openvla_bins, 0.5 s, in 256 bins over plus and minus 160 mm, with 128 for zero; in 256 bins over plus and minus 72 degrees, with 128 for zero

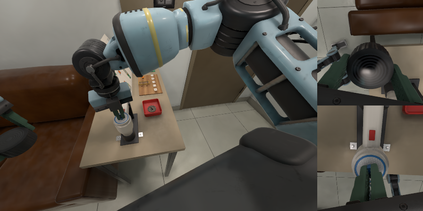R -142 37 393, 0 67 74, 90 -33 29, 5. L -365 88 265, -1 68 74, 10 -73 67, 68. Base. Head -23 48. Camera 1262, 0 -67 -74

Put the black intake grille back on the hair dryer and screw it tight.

129 127 126 128 128 128 153 128 128 128 128 128 128 135 128 128 128 128 128
